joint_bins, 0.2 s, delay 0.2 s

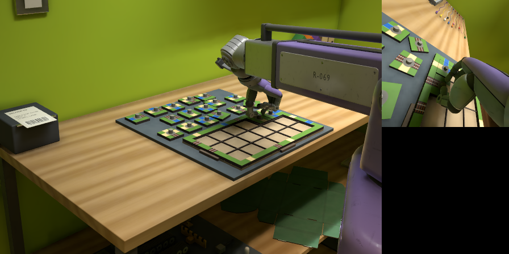R joints 46 82 106 -37 -78 87, 396 -517 27, 0 0 -100, -60 -80 0, 0, tips 18 33 104, 19 61 104, 7 34 78, -8 30 72, -17 31 64. Torso joints 664. Camera 172 699 517, 30 -87 -40, -94 -35 4

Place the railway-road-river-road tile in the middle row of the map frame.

124 130 160 128 116 140 26 128 128 128 128 128 128 127 129 130 127 129 130 128 129 131 128
